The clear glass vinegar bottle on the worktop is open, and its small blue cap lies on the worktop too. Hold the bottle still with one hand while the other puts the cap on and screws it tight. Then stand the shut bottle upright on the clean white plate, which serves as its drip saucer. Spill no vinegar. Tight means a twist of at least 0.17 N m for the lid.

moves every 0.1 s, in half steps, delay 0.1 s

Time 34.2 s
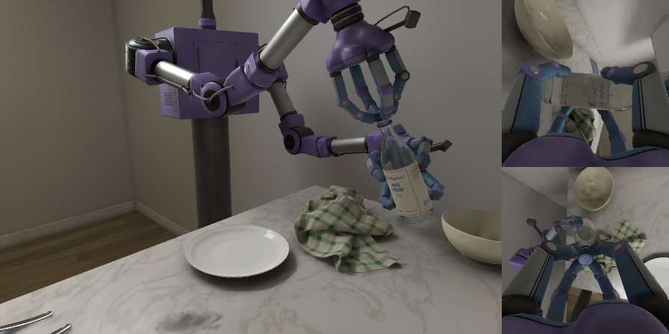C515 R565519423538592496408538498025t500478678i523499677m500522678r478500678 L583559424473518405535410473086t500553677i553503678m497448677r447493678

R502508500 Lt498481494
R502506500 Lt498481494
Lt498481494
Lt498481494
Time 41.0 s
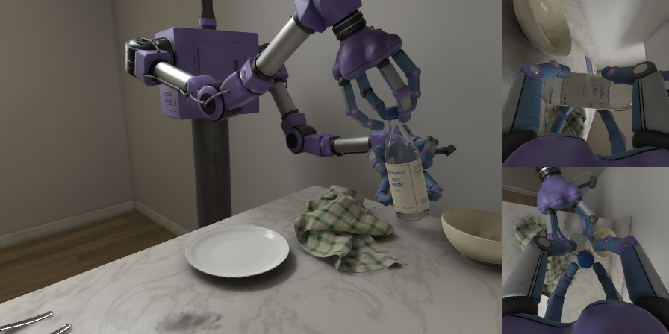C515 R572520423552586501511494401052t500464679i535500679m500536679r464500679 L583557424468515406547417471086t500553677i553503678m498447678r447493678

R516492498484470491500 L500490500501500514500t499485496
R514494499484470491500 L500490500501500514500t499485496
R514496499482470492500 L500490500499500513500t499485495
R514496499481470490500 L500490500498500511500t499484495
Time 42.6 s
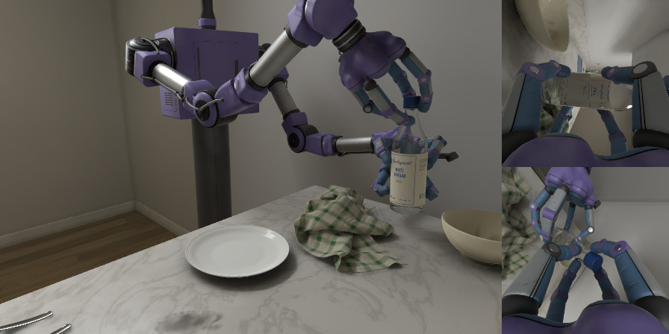C515 R579518422568573506558451434028t500478681i527500681m500525681r473500681 L583553424466509406563429470086t500554677i553503678m498447678r447493678

Rt500505494i487500492m501488491 Lt499485495
Ri487501493r513499494 Lt499485495
Rt500507497i486501493m500489494r513499494 Lt499485496
Rt500507497i485502493m500488494r514499494 Lt499485496
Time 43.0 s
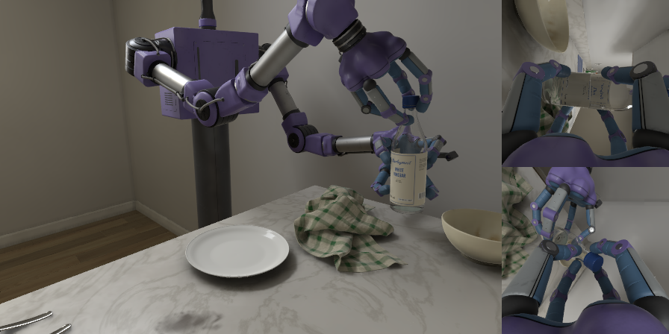C515 R579519422568574506558452434027t500477677i526499679m500524678r474500679 L583553424466509406563428470086t500554677i553503678m498448678r447493678

Rt500508496i484502492m501486493r516499493 Lt499485496
Rt500509495i483502491m501485492r517499492 Lt499484495
Ri482502490m501484491r518498491 Lt499484495m518524491
Rt500510495i480502490m501483491r519498491 Lt499484495
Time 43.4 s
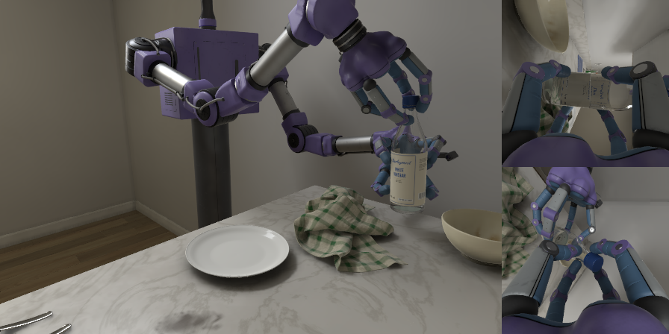C515 R579519422567574506558452434026t500478677i526499679m500523678r475501679 L583553424466509406563428470086t500554677i553503678m498448678r447493678

Rt500511494i480501489m500482490r521499489 Lt499484495
Ri479501489m500481490r522499489 Lt499484495
Rt500512494i478501488m501480489r523499488 L498498498t499486496i476487492m512523492r523516492
Rt500513493i477501487m501479488r524499487 L498498500t499494499i490493498m507510498r510504498
Ri476501486m501478487 Lt500501500i501500500m500499500r499500500
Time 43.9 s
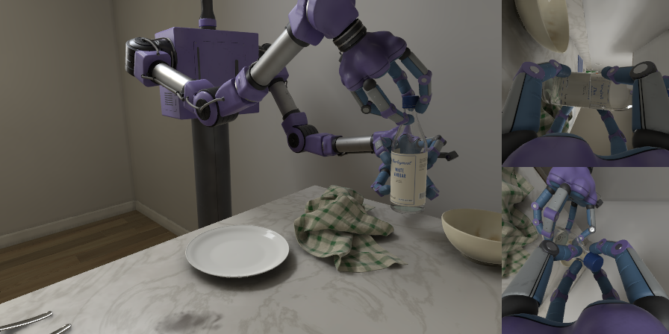C515 R579519422567574505558452434025t500478677i525499678m499522678r476501678 L583553424466510406563428470086t500554677i553504678m498448677r448493678

Rt500514492i475501485r524498486 L498496502t500503500i503499500m500497500r497501500
Rt500515491i474502485m501477486r524498486 L499496504t500505500i504499500m500496500r495502500
Rt500516491i473503484m502476485r524498486 L499498506500502498500t500514500i513497500m501486500r485504500
L500502508t500527500i525496500m501475501r471505500
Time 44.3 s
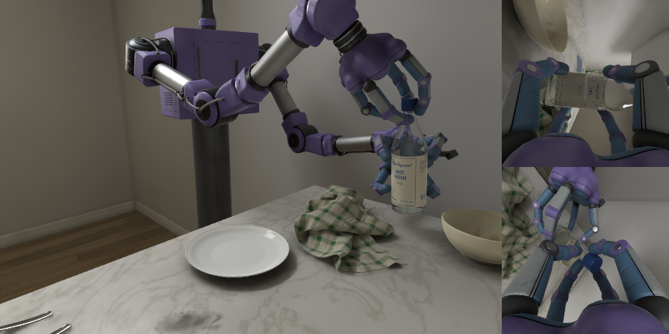C515 R579520422567574505558453434024t500478677i523498678m497521677r479503676 L584552424466509406563428471094t500558678i559505678m498444678r444493678

L503502512499502496500t500523501i527494500m502478501r477506501
Rt500517490i475503485m505476485r520496488 L504500518499500496500t500511501i522494499r487504501
R495490497t500516491i477503487m506478486r518496490 L508494525499500494500i513495498r498503500
R488484494500504498500t500511494i484503492m507485491r511496495 L511490532496502493500t500498500i506497499
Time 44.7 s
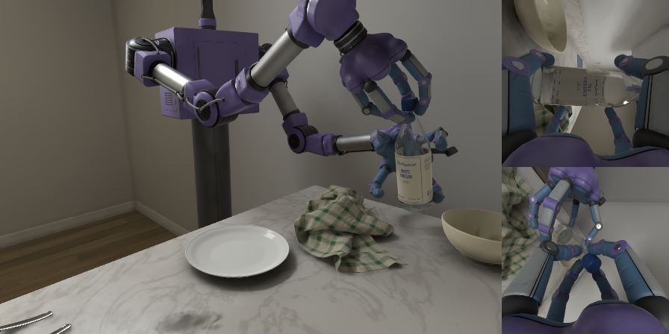C515 R579519422568574506558452434022t500478677i522498677m496520677r481503675 L584552427466509406561426471141t500582679i587499678m500421679r420499679

R479476490500506498500 L519482547495502489500i499499500
R473468488500508498500 L523476565494502483500t500499500i491502501
R457456481502514498500t500512494i482504490m506484491r511495495 L525472572494502481500i490503501
R443450476502520498500t500513493i480504489m506482489r512495494 L524472570492502481500i491502501
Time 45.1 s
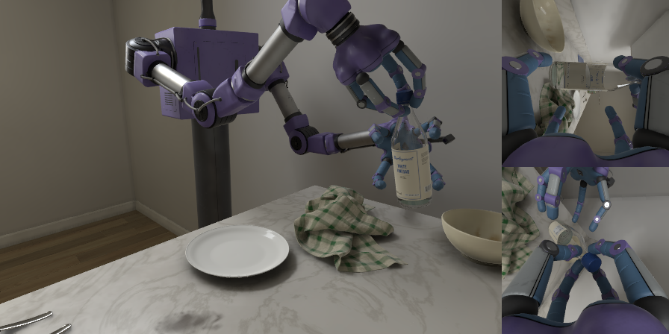C515 R574514420568573503555452431023t500478677i523497678m497520677r482503676 L588547438466510406552419473139t500580679i586498678m500421679r421500679

R425458468502524500500t500515492i478504487m507480487r515495492 L521478557493502485500
R414470464502526502500t500517490i475505485m507477485r518495489 L516484542495502489500
R407482460502530502500 L509490523
R405492462504532501500
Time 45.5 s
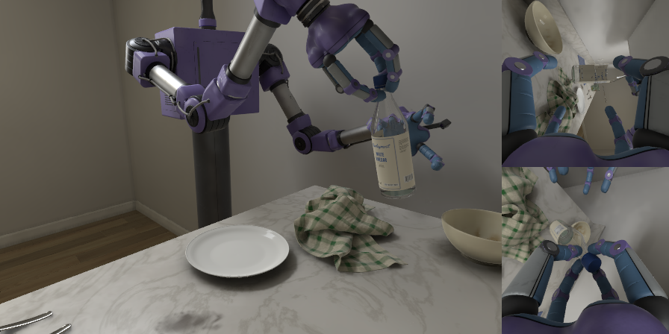C515 R559507412567574491541453422022t500479677i523497678m497520677r482502676 L592543449466510406544413476139t500580679i580500679m500421679r421500679

R404498465504532501500m507477485
R402502465504532501500
R401506469502532502500
R399508472502532502500
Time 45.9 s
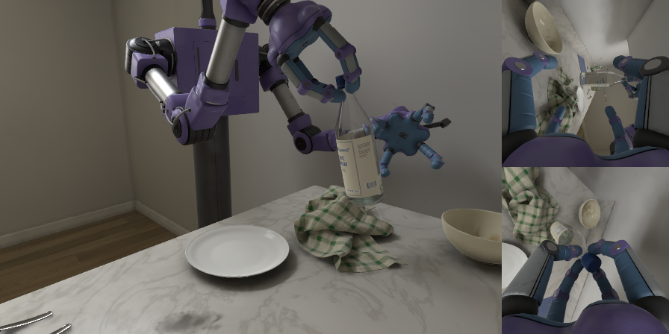C515 R538507405563575478522455413022t500479677i523497678m498520677r482502676 L593543449466509406544413476139t500580679i580500679m500421679r421500679

R400512474502534502500t500517490m508477485r517494490
R400514476502536502500
R401520482503538503500
R403524487503538503500
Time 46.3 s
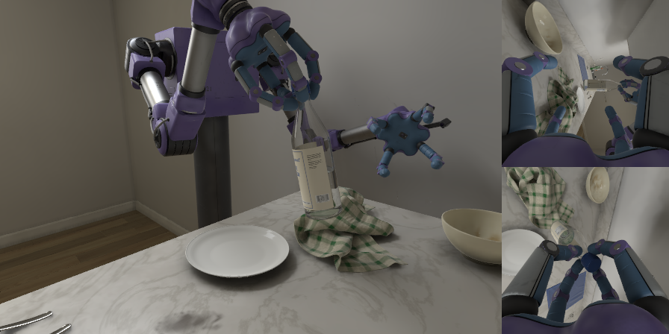C515 R517510399554576464501457410022t500479677i523497678m498520677r482502675 L593543449466509406544413476139t500580679i580500679m500421679r421500679

R410530492503538505500i475506484m509477485
R419534496503538505500r516493491
R432536499503534505500
R445534502503528505500
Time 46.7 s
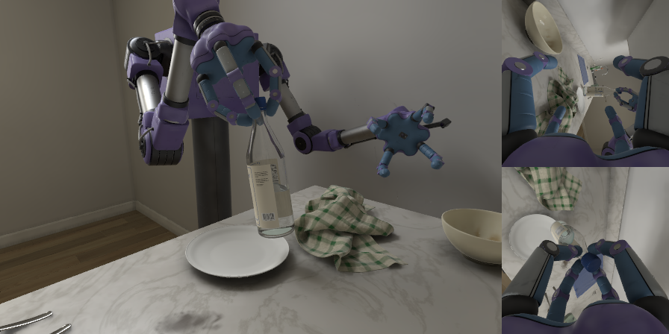C515 R499517397540578453478458412022t500479677i523497677m498520677r482502675 L593543449466509406544413476139t500580679i580500679m500421679r421500679

R460528503503520505500
R472520504503514503500
R482512504502510502500
Rt500518489i474507484m509477485r515493491
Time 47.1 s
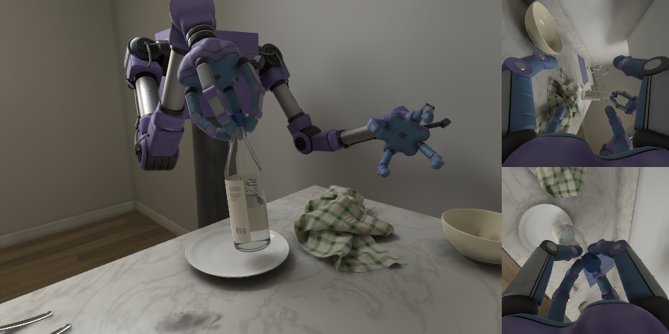C515 R491523398531581450467460414022t500479677i523497677m498520677r482502676 L593543449466509406544413476139t500580679i580500679m500421679r421500679

hold
hold
hold
Rm510477485r514492492
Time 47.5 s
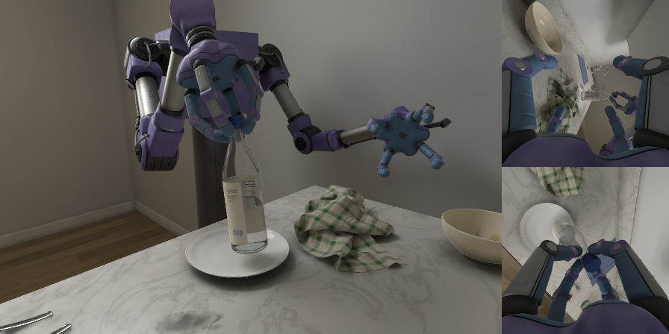C515 R490524398530581450466460415021t500479677i523497677m498520677r482502676 L592543449466509406544413476139t500580679i580500679m500421679r421500679

hold
L500502502
hold
hold
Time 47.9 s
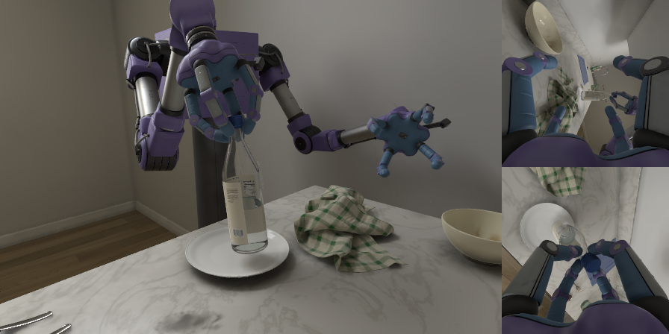C515 R490524398530581450467460415021t500479677i523497677m498520677r482501676 L593543449466509406544413476139t500580679i580500679m500421679r421500679

hold
Ri473507483r513493493
hold
hold
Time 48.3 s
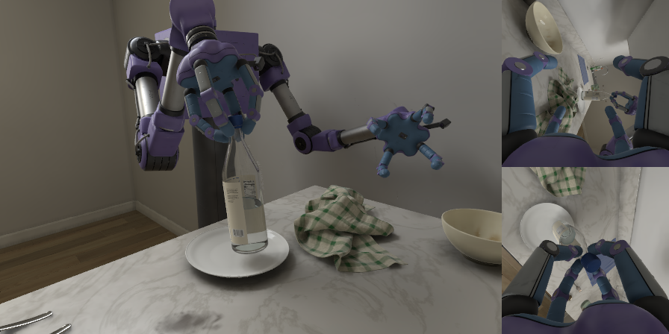C515 R490524398530581450467460415021t500479677i523497677m498520677r482501676 L593543449466509406544413476139t500580679i580500679m500421679r421500679

R488504511
R478510519
R472516523i473508483m511476484
R474516522
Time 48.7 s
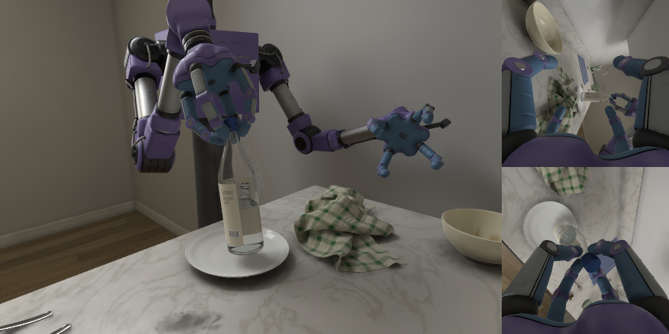C515 R487525400530581450466460415021t500479676i523497677m498520677r482501676 L593543449466509406544413476139t500580679i580500679m500421679r421500679

R481516517
R488514511
R495512505i474508484r512494494
R498514500t500513492i480504488m504482489r509496495
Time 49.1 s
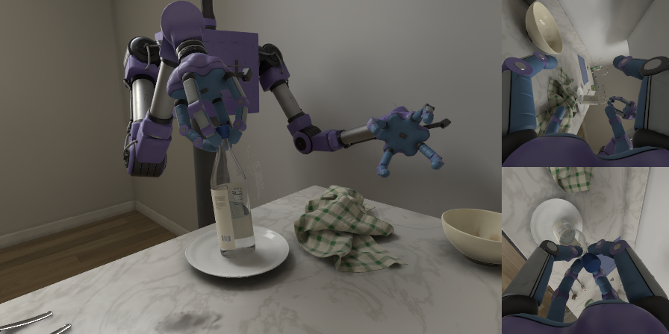C515 R484529403531581450466460415021t500480676i523498677m498520677r482501676 L593543449466509406544413476139t500580679i580500679m500421679r421500679

R500514498t500504498i493502497m503493497r503498499
Rt500498500i501500500m500501500r499499500
R503512497
R505512495r499499500
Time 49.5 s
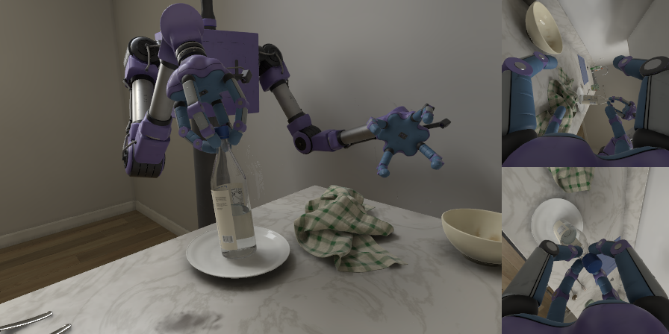C515 R484530403531580449466459415024t500479676i525498678m499522678r482501676 L593543449466509406544413476139t500580679i580500679m500421679r421500679

R510508491
R512504489i497500499m500498499
R515504486
R517504484t500500501
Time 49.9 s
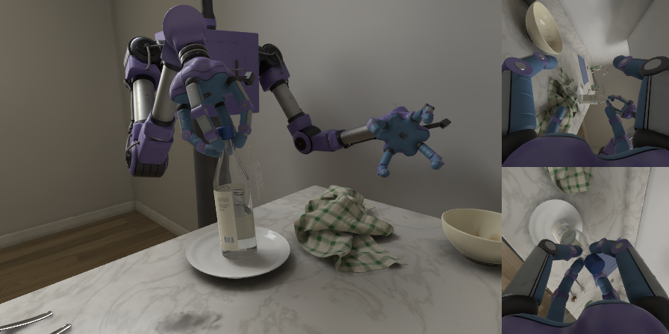C515 R486531401531581450466460415025t500478676i526498678m499523677r480501676 L593543449466509406544413476139t500580679i580500679m500421679r421500679

R517504486i495499498m500497499
R513504487
R510504490i493499497
R506504492m499496498
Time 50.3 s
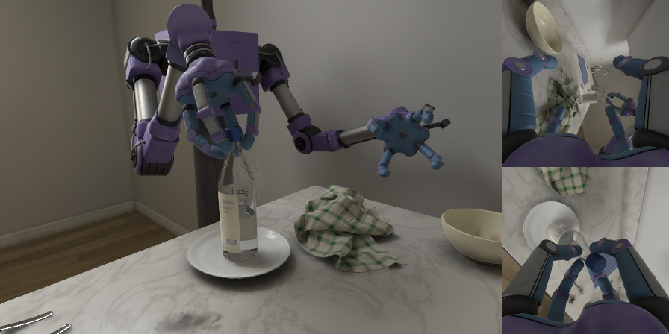C515 R489531398531581450466460415025t500478677i527497679m499523678r480502676 L593543449466509406544413476139t500580679i580500679m500421679r421500679

Ri492500496r502498500
R502504500i491500496
Ri490500495m500496498
Rr502497499
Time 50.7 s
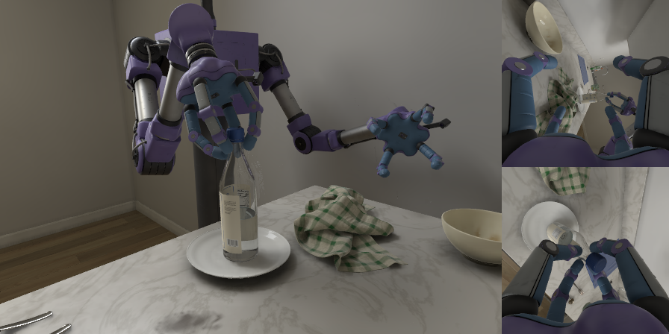C515 R490531398531581450467460415024t500478677i527497679m498522677r480502677 L593543449466509406544413476139t500580679i580500679m500421679r421500679

Ri489500495m500495498
Ri488500494r503497498
Rt500496500i492500494m500500498r499497499
Rt500479501i507501495m502517499r481497500
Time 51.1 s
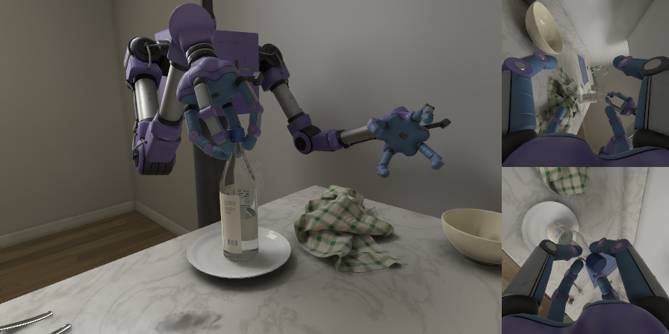C515 R490531398531581450467460415024t500478677i527497679m498522677r480501676 L593543449466509406544413476139t500580679i580500679m500421679r421500679

R500502500t500469501i519502496m503530499r467496500
Rt500470501i524503498m502530501r464497501
R498496502t500488501i521503502m501517502r482501502
R497492503t500500501i511502503m500505502r497502502
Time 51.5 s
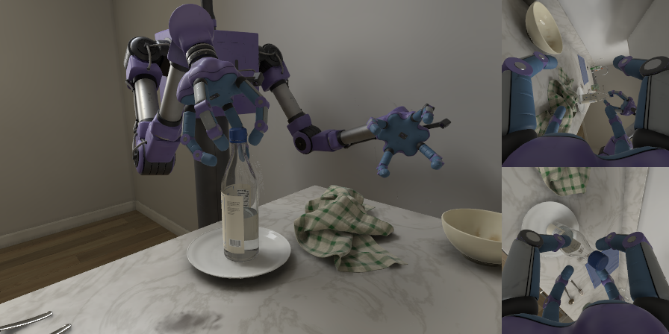C515 R490531398531581450466460415082t500447678i544499675m500549677r448498677 L593543449466509406544413476139t500580679i580500679m500421679r421500679

R497490503i503500504m500499502
R497486505r504501501
R497482507
R494472512498500498500
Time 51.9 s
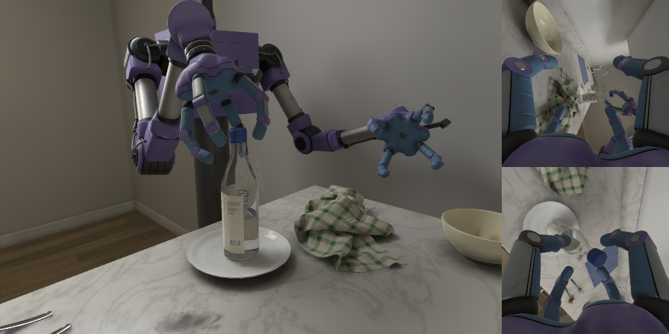C515 R489529399531581450466460415081t500450679i551500679m500550679r450500679 L593543449466509406544413476139t500580679i580500679m500421679r421500679

R491464516493500497500i499500500
R483450526488500494500
R477438536486500491500
R473434543486500491500
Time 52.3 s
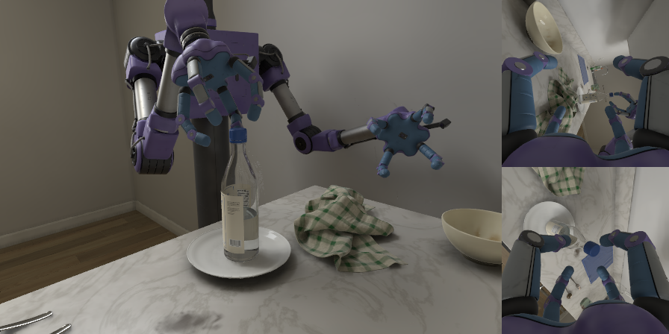C515 R487520403533576445465456418080t500450679i550500679m500550679r450500679 L593543449466509406544413476139t500580679i580500679m500421679r421500679

R473438543486500493500
R479452535490500494500
R485468524493500495500
R492484512
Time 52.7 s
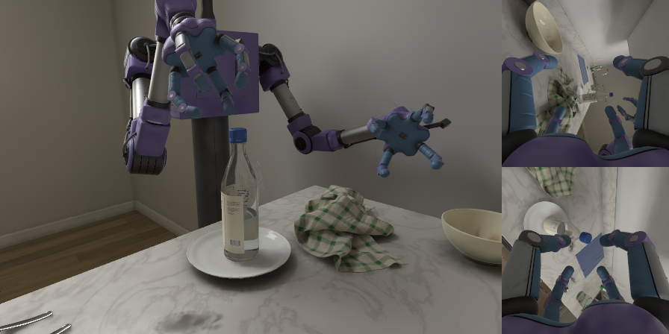C515 R482508411537569438462450422080t500450679i550500679m500550679r450500679 L593543449466509406544413476139t500580679i580500679m500421679r421500679

hold
hold
hold
hold
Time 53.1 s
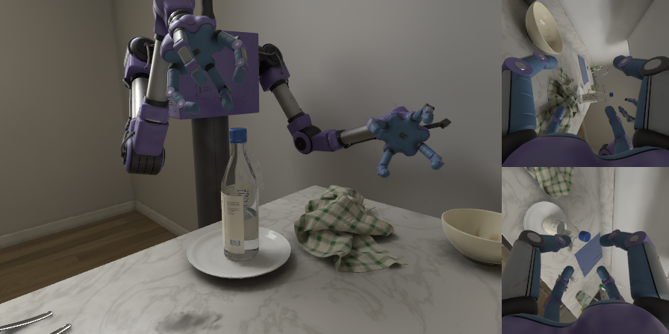C515 R481507412538568437462450422080t500450679i550500679m500550679r450500679 L593543449466509406544413476139t500580679i580500679m500421679r421500679

hold
hold
hold
hold
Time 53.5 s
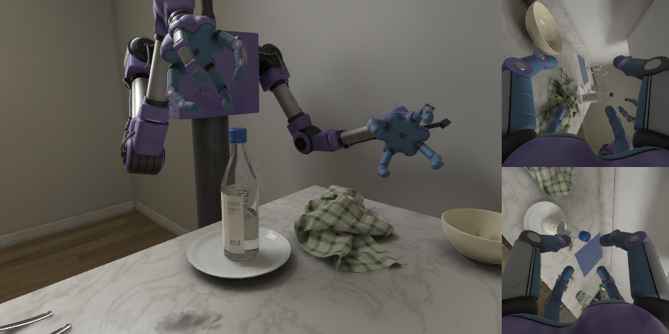C515 R481507412538568438462450422080t500450679i550500679m500550679r450500679 L593543449466509406544413476139t500580679i580500679m500421679r421500679

hold
hold
hold
hold
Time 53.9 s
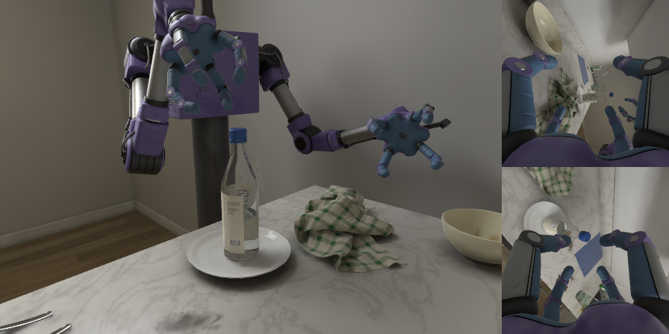C515 R481507412537568438462450422080t500450679i550500679m500550679r450500679 L593543449466509406544413476139t500580679i580500679m500421679r421500679

done
